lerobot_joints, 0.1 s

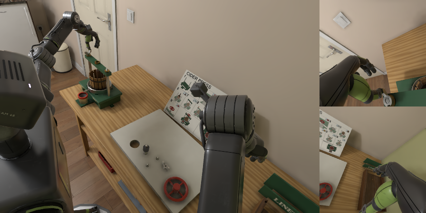R joints 126 46 -83 92 -90 97 -134, 485 -218 464, 0 0 -100, 100 0 0, 96, tips 15 -12 123, 21 106 124, 4 106 125, -13 107 122, -28 104 102. L joints 114 87 -84 42 76 -74 -14, 335 808 278, 0 0 -100, -82 -57 -1, 42, tips 19 -19 124, 24 -76 125, 6 -77 125, -10 -40 66, -21 -39 59. Torso joints 403. Base. Camera 172 -365 856, 39 63 -67, 90 -42 12
{"right_j1.pos": 125.8, "right_j2.pos": 46.0, "right_j3.pos": -82.6, "right_j4.pos": 91.8, "right_j5.pos": -90.5, "right_j6.pos": 96.5, "right_j7.pos": -134.1, "right_grip.pos": 100, "right_thumb_x.pos": 15.0, "right_thumb_y.pos": -12.0, "right_thumb_z.pos": 123.1, "right_index_x.pos": 21.1, "right_index_y.pos": 105.6, "right_index_z.pos": 124.2, "right_middle_x.pos": 4.0, "right_middle_y.pos": 106.3, "right_middle_z.pos": 125.3, "right_ring_x.pos": -12.5, "right_ring_y.pos": 106.7, "right_ring_z.pos": 121.6, "right_little_x.pos": -28.1, "right_little_y.pos": 104.4, "right_little_z.pos": 102.2, "left_j1.pos": 114.3, "left_j2.pos": 86.8, "left_j3.pos": -83.8, "left_j4.pos": 42.3, "left_j5.pos": 75.8, "left_j6.pos": -74.4, "left_j7.pos": -13.5, "left_grip.pos": 44, "left_thumb_x.pos": 18.9, "left_thumb_y.pos": -19.1, "left_thumb_z.pos": 124.4, "left_index_x.pos": 24.0, "left_index_y.pos": -76.1, "left_index_z.pos": 124.9, "left_middle_x.pos": 6.0, "left_middle_y.pos": -76.6, "left_middle_z.pos": 125.0, "left_ring_x.pos": -9.8, "left_ring_y.pos": -40.4, "left_ring_z.pos": 65.9, "left_little_x.pos": -21.4, "left_little_y.pos": -39.3, "left_little_z.pos": 59.3, "t1.pos": 403.1, "forward.pos": 0.0, "left.pos": 0.0, "turn_left.pos": 0.0}

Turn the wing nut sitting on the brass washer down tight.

{"right_j1.pos": 125.9, "right_j2.pos": 46.0, "right_j3.pos": -82.5, "right_j4.pos": 92.0, "right_j5.pos": -90.4, "right_j6.pos": 96.6, "right_j7.pos": -134.0, "right_grip.pos": 100, "right_thumb_x.pos": 14.9, "right_thumb_y.pos": -12.0, "right_thumb_z.pos": 123.1, "right_index_x.pos": 21.1, "right_index_y.pos": 105.6, "right_index_z.pos": 124.3, "right_middle_x.pos": 3.9, "right_middle_y.pos": 106.3, "right_middle_z.pos": 125.3, "right_ring_x.pos": -12.6, "right_ring_y.pos": 106.7, "right_ring_z.pos": 121.6, "right_little_x.pos": -28.2, "right_little_y.pos": 104.3, "right_little_z.pos": 102.2, "left_j1.pos": 117.4, "left_j2.pos": 84.2, "left_j3.pos": -81.5, "left_j4.pos": 39.7, "left_j5.pos": 71.6, "left_j6.pos": -77.6, "left_j7.pos": -13.7, "left_grip.pos": 28, "left_thumb_x.pos": 16.9, "left_thumb_y.pos": -32.2, "left_thumb_z.pos": 122.4, "left_index_x.pos": 23.0, "left_index_y.pos": -69.1, "left_index_z.pos": 124.9, "left_middle_x.pos": 6.0, "left_middle_y.pos": -69.6, "left_middle_z.pos": 124.0, "left_ring_x.pos": -9.9, "left_ring_y.pos": -40.4, "left_ring_z.pos": 62.9, "left_little_x.pos": -21.4, "left_little_y.pos": -39.3, "left_little_z.pos": 57.3, "t1.pos": 403.2, "forward.pos": 0.4, "left.pos": -0.1, "turn_left.pos": -0.1}
